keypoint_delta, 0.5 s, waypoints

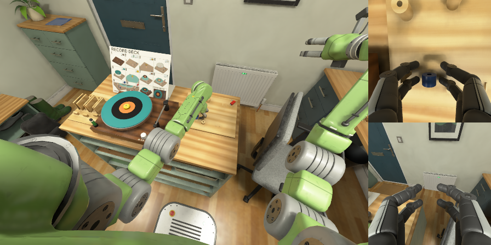R 471 255 518, 3 45 89, 100 0 -4, 30, tips 18 -23 147, 18 23 147, -18 23 147, -18 -23 147. L 77 669 549, 0 96 27, 95 8 -29, 42, tips 19 29 147, 18 -29 147, -18 -29 147, -18 29 147. Base. Head 15 54. Camera 706, 0 81 59, 100 0 0

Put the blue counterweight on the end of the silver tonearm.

R500500500495500500504500500t500500500i500500500m500500500r500500500 L500500500479498507521502494t500488499i500512499m500512499r500488499
